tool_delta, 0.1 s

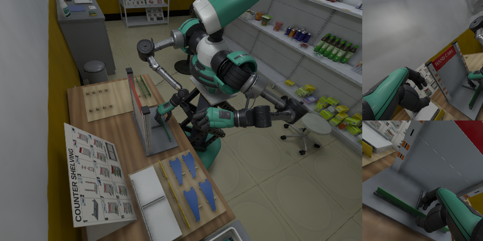R -41 784 675, -8 100 -2, -93 -8 -35, 24, tips 15 28 124, 23 66 125, 6 66 125, -10 40 66, -21 39 60. L 119 492 422, -46 87 20, 88 47 -4, 24, tips 15 -27 124, 24 -66 126, 6 -66 125, -10 -40 66, -22 -39 60. Base. Camera 1582, 7 75 66, 100 -9 0

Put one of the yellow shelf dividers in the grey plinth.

R500504457500500500499i500500500m500500500l500500500 L490497525483496489499t500500500m500500500r500500500l500500500 B500500500
